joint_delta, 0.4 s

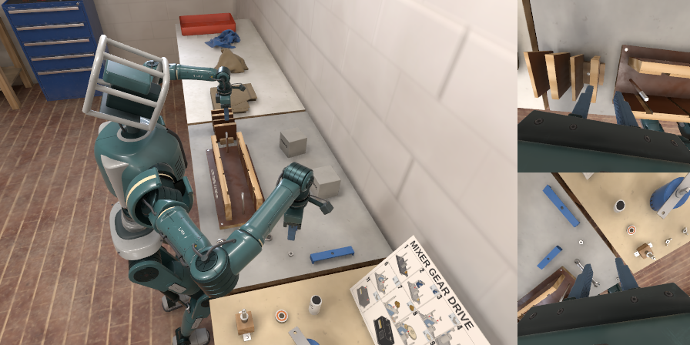R joints 141 76 -125 109 -75 101 65, 379 -395 293, 0 -1 -100, -57 -82 0, 42. L joints 109 71 -112 95 -85 85 5, 450 424 175, 1 0 -100, -30 -96 0, 38. Torso joints 421. Base. Camera 51 -904 1065, 29 68 -68, 92 -39 1

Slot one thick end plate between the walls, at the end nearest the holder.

R499500499501499499500500 L483507466466494454523500 T501 B500500500
